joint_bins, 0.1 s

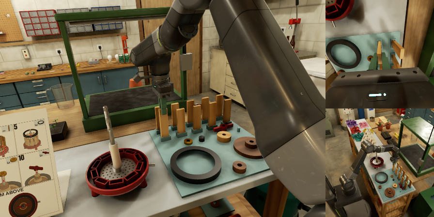R joints -14 48 61 0 71 -76, 671 89 146, 0 0 -100, 100 2 0, 11. Torso joints 514. Base. Camera -14 273 471, 88 -24 -41, -29 -96 -7

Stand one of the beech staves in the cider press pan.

126 125 124 128 135 135 1 128 128 128 128
